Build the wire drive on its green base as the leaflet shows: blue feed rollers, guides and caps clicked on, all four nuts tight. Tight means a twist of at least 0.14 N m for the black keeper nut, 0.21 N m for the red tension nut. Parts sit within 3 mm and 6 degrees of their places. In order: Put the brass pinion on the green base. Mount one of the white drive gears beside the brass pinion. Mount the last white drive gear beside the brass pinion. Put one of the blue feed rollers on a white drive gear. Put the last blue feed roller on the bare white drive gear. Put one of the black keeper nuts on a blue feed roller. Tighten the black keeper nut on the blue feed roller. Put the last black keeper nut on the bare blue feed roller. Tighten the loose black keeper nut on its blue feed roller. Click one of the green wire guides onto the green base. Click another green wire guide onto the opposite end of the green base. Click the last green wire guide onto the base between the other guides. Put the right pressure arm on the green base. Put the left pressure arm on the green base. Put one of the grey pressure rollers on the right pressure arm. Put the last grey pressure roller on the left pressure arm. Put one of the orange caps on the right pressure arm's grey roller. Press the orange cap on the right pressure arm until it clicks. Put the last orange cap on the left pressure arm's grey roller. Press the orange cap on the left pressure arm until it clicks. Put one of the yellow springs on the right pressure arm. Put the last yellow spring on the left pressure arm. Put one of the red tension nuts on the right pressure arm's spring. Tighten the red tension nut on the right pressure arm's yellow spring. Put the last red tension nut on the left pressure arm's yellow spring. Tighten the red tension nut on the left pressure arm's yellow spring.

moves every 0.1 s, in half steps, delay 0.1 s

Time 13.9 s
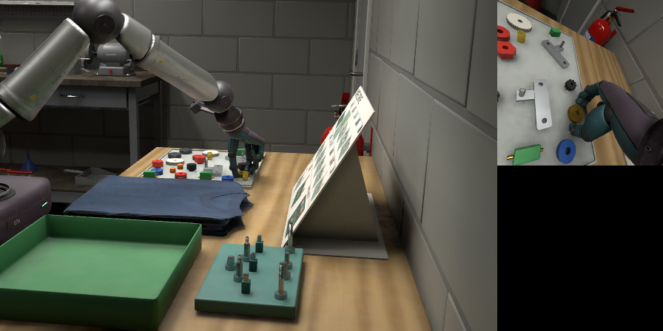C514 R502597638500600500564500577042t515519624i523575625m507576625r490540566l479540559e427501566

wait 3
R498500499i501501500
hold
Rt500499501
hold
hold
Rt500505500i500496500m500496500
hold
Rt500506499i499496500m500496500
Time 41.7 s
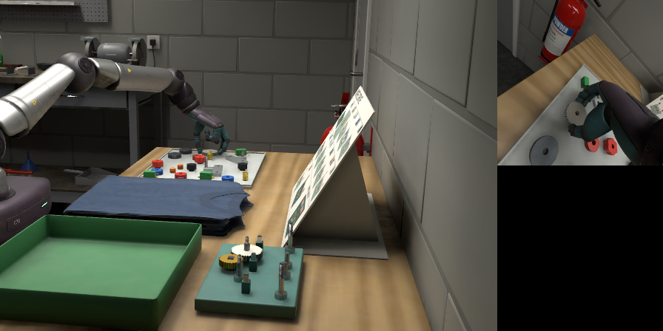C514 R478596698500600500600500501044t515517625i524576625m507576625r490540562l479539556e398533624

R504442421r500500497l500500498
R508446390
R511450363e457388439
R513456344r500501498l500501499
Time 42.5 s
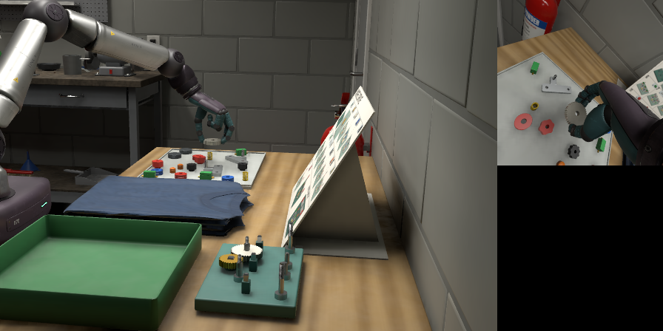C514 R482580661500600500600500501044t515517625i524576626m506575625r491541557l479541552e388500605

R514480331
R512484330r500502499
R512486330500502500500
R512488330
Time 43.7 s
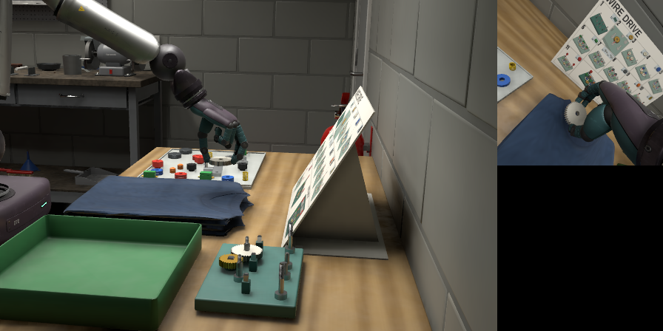C514 R490574575500600500600500500044t515517625i524576626m506575625r490543556l478542551e386479562

R513498328
R513498328
R513500328
R513502328e537510451
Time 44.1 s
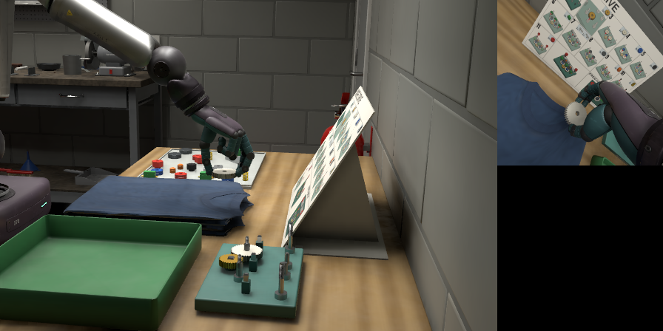C514 R493574547500600500600500500044t515517625i524576626m506575625r490543556l478542551e389478552

R513502328e544514450
R513504328
R512504330
R512508330500502500500
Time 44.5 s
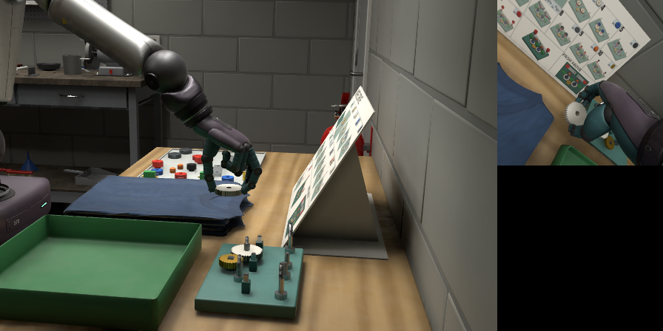C514 R496575518500600500600500500044t515517625i524576626m506575625r490543556l478542551e396480543

R512510330
R511512337
R510514349499500497500
R509514372
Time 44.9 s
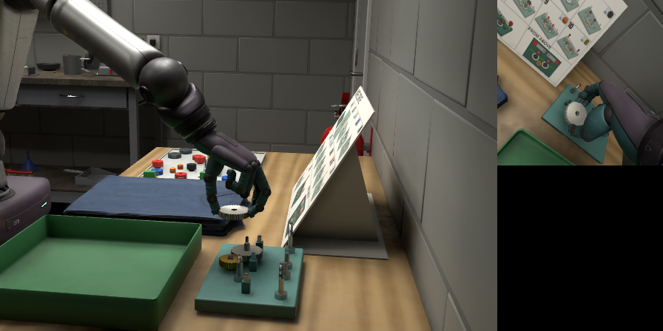C514 R498576490499600501600501500044t515517625i524576626m506575625r490543556l478542551e406486531

R506516393
R504516421
R502518446
R500518471
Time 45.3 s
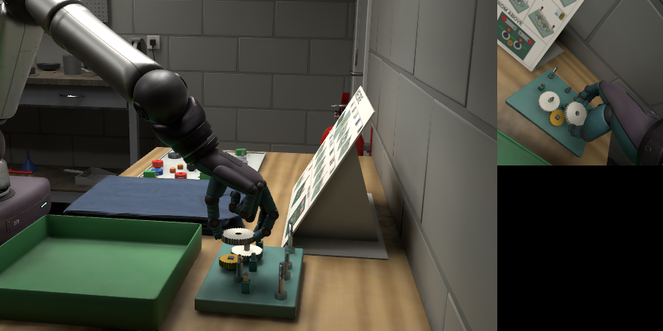C514 R500579470500600500600500500044t515517625i524576626m506575625r490543556l478542551e411492520

R499514487
R499508497
hold
hold
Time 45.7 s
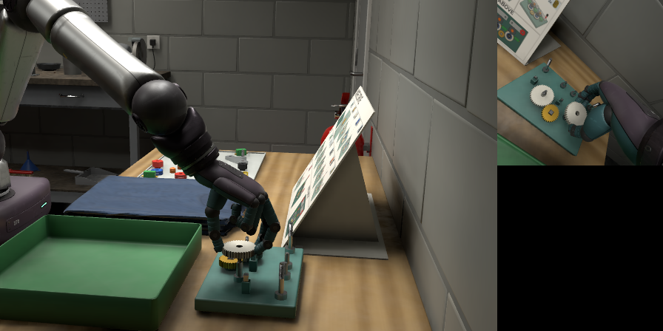C514 R501582466500600500600500500044t515517625i524576626m506575625r490543556l478542551e413494517

hold
hold
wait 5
R499500502500496500500
R499504502499492502500
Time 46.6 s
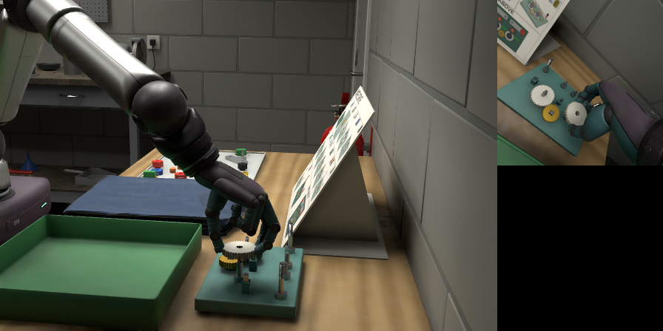C514 R501582466500600500600500500044t515517625i524576626m506575625r490543556l478542551e413494517

R499508502
R497512501
R497512501t500515497m501494498
R497512501
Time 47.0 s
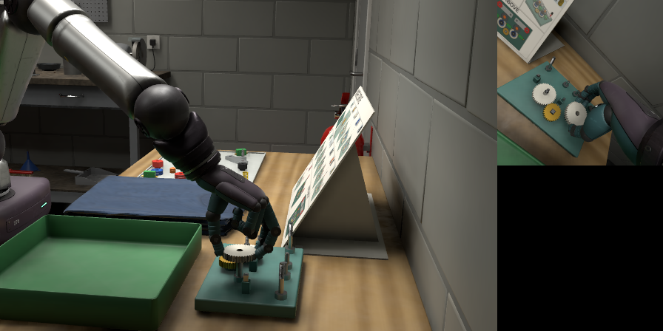C514 R501584467499600500600501503044t515517625i524576626m506575625r490543556l478542551e414495516

R500510500
R499510502
R499508502
R497508501
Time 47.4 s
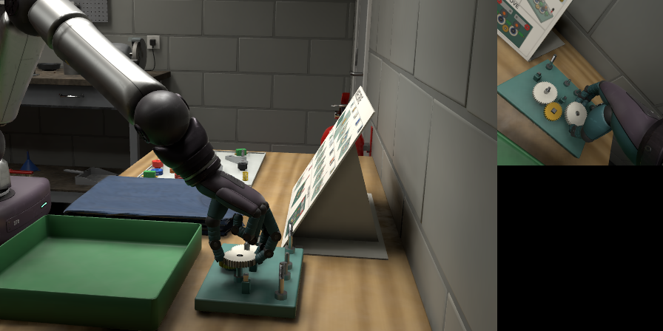C514 R501586467500600500600500503044t514517624i524575626m507576625r490543556l478542551e414496515

R497506501e506504501
Re505504502
hold
hold
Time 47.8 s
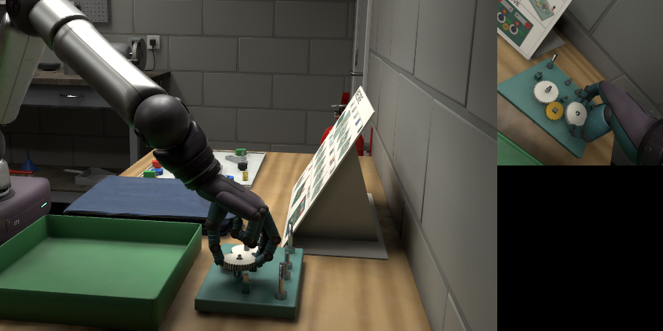C514 R501587467500600500600500503044t514517624i524575626m507576625r490543556l478542551e414496515

Rt502515498m500494499
hold
R498502499
R498508499
R498514499
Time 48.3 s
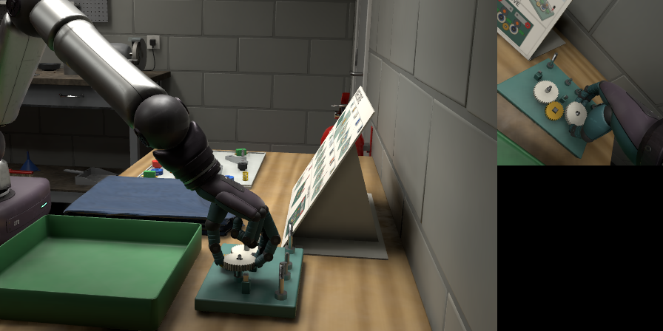C514 R501587467500600500600500503044t514517624i524576626m507576625r490543556l478542551e415496515

R497520501
R499520502t503515498m499493499
R499514502
R499508502
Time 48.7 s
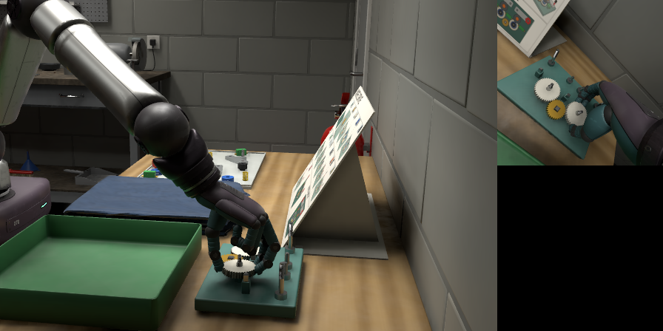C514 R501590467499600500600501503044t514517624i524576626m507576625r490543556l478542551e415497514

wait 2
R497498501t501512498i499494499m500496499
R497496501t500504500i500498500m500498500
R497490501t500499500i500501500m500501500
R499482502t500497500i500503500m500503500
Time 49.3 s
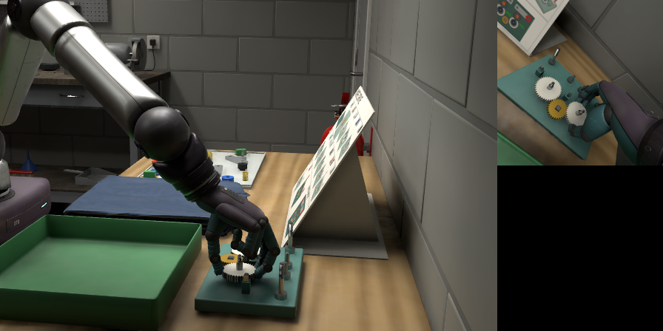C514 R501591467500600500600500503045t515516624i524576626m506576626r490543556l478542551e415498514

R498468510t500495500i500505500m500505500
R498454523501502498500t500494500i500507500m500507500r500498504l500500503
R496450553500504500500t500497500i500504500r500499504l500499503
R494454583500506500500m500502500r500498507l501498506
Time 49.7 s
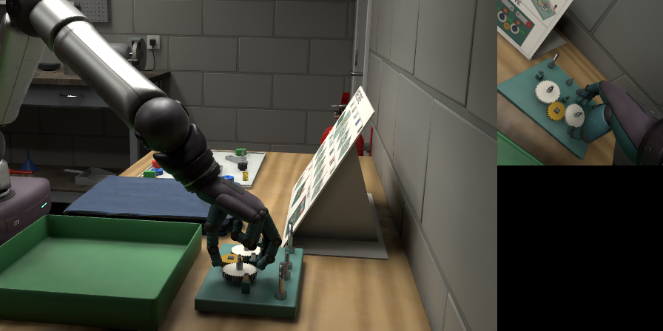C514 R501587468500600500600500503055t515512625i524581626m506581626r490543556l478542551e414496516

R493464619500510500500l500499503
R492470645500512500500r500500504l500500503
R492478661500512500500r500500502l500500502
R490484666500512500500r500500502
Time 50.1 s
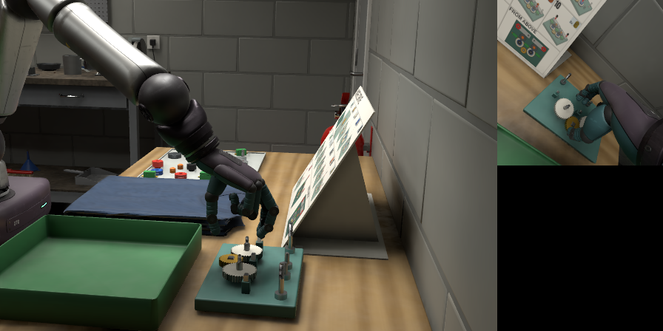C514 R500580485500600500600500498058t515510624i524583626m506583626r490541563l478540557e408488528

R490490666500512500500
R491492669500514500500r500500502l500500501e464476596
R491496667500514500500
R491498669500514500500
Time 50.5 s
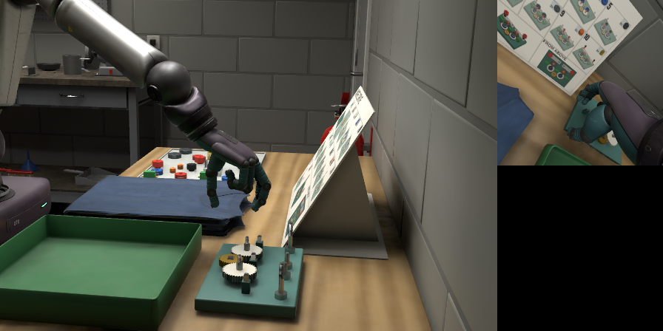C514 R498578513500600500600500490058t515510624i524583626m506583626r490541565l478540558e401482543

R491500667502512501500l501499501
R491502669502512501500
R491504669500512500500
R490506671500514500500
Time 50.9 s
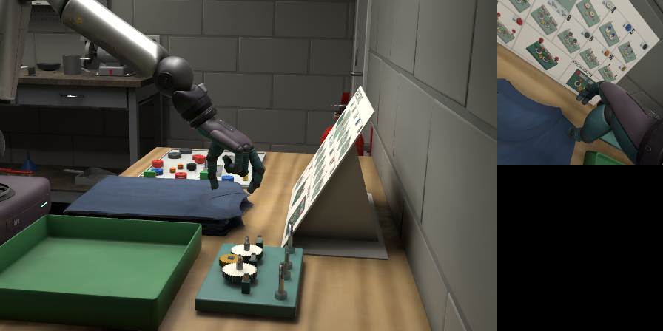C514 R497578542500600500599500483058t515510624i524583626m506583626r490541566l479539560e395481559

R490508671500514500500e475528620
R491508669500514500500e474536622
R491512669500514500500e475544620
R491512669501512498500e476548614
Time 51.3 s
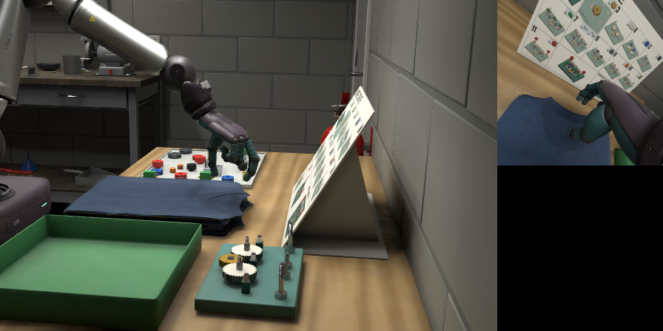C514 R495580570500600500597500475058t515510624i524583626m506583626r490541566l479539560e391484578

R491516669501512498500e477556610
R490518664502512501500e480562603
R491522654502512501500e485564592
R490524636500512500500
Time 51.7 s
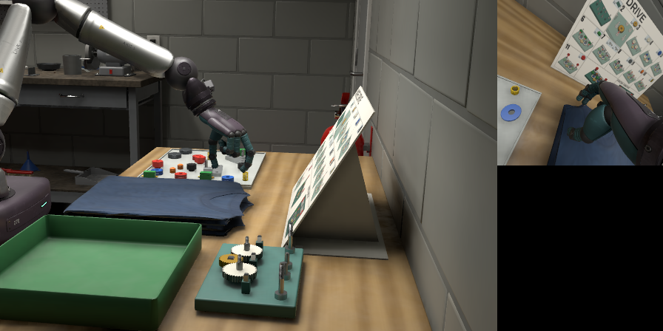C514 R494583599500600500595500468058t515510624i524583626m506583626r490541566l479539560e387493597

R491524614500510500500
R492524591
R495524561502504501500
R496524538
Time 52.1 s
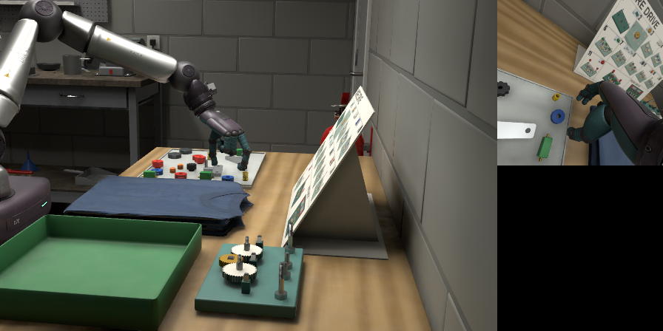C514 R493587620500600500592500462058t515510624i524583626m506583626r490541566l479539560e385503609

R497518516
R499512506
hold
hold
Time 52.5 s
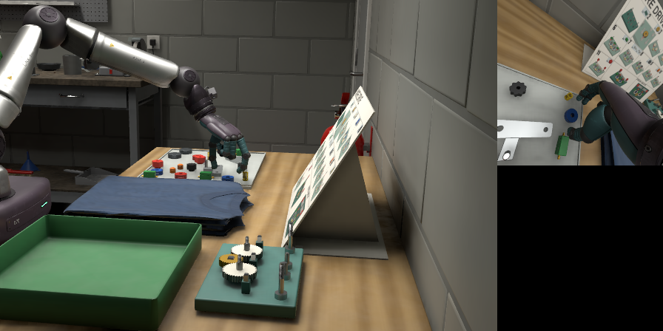C514 R493591625499600500592501461058t515510624i524583626m506583626r490541566l479539560e386506612

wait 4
R497498497
R498498495
hold
hold
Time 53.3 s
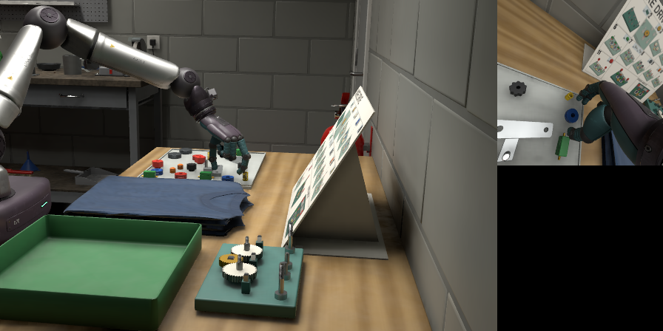C514 R493591625499600501592501461058t515510624i524583626m506583626r490541566l479539560e386506612

hold
hold
R498508499t500505500i500496500m500494500
R496518498
R496526498t500505500i500496500m500494500
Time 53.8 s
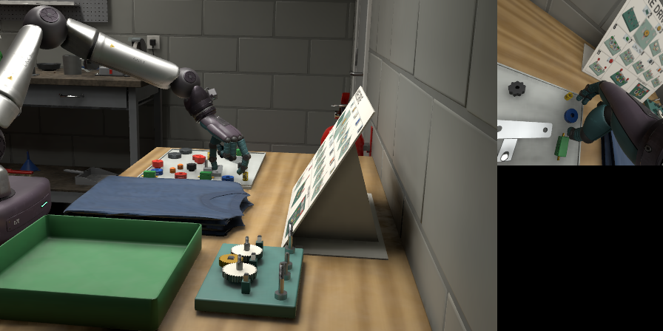C514 R493591624500600501592501461056t515511624i524582626m506582626r490541566l479539560e386506612

R496526498t500504500i500495500m500496500
R498520499t500504500i500495500
R498514499499500497500t500501500i500498500m500498499
R498508499t500506499i500496499m500496498r500500498l500500499
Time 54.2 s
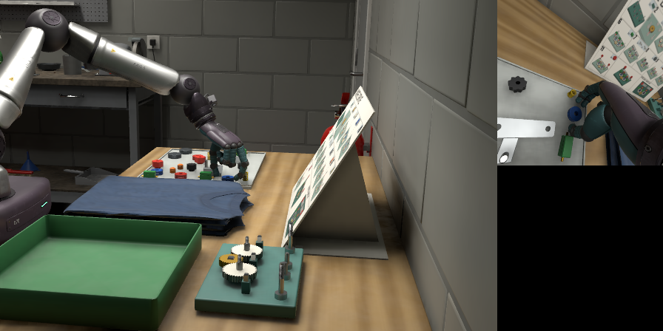C514 R493596624499600500592501461044t515517624i524576626m506575626r490541566l479539560e387508613

Rt500502500i500499500m500500499r500499500l500501500
Rt500501500m500501500l500501500
R499498497l500500501
hold
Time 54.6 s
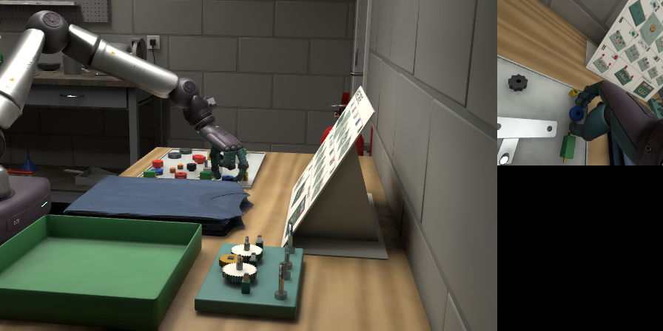C514 R493597624500600500592500461039t515520624i524574626m506574625r490540566l479540560e387509614

hold
Rt500505500i500494499m500496500
hold
Rt500505500i500494500m500496500
Rt500504500i500496500m500496500
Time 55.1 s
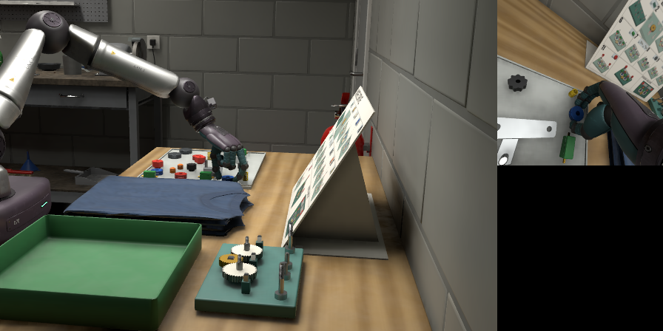C514 R493597624500600500592500461032t515524624i524569625m506571625r490540566l479539560e387509614

Rt500504500i500496500m500496500
Rt500501500i500495500m500496500
Rt500499500i499500500m500496500
Rm500498500
Rt500508498i499498499r500501499l500500499
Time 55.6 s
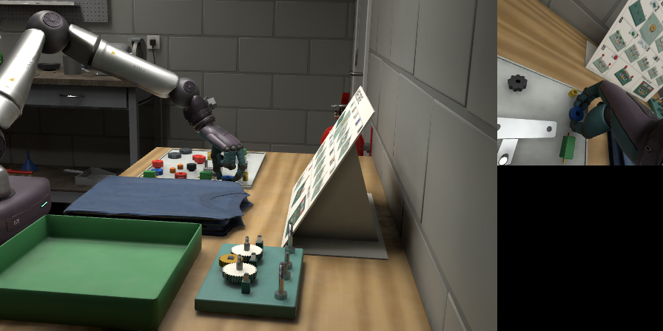C514 R493597624500600500592500461027t515524625i524566626m506567625r490540566l479539560e387509614

Rt501514497i500494499m500498499r500500497l500500497
Rt501511498i500495499m500499499l501500497
Rt501510498i500494499m500497498r500500497
R499492497m500496498r500500497l501501497
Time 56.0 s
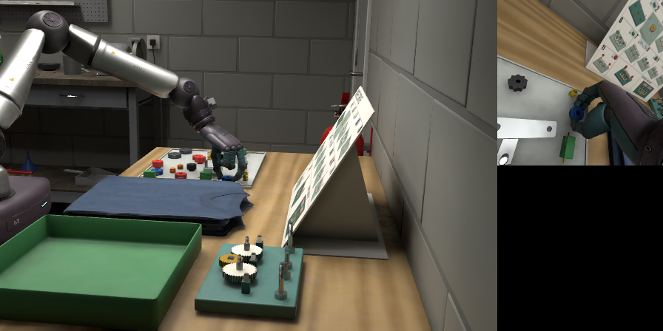C514 R493597624500600500592500461025t515527624i524567626m506567625r490540564l479539558e387509614

R499484497i499494498r500500497
R499472487m500496499r500500497
R499460467r500500497l500500498
R501454439
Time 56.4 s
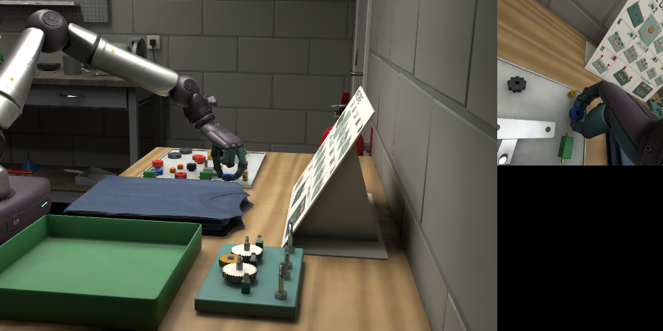C514 R493595624500600500592500461025t515527624i524566625m506567625r490540561l479540555e387508613

R505452410r500501497l500500498
R507456381t501511498i499493499m500496499l500501498
R510458355t502513497m500495498
R509462338500498500500t502514496i498492498r499501499
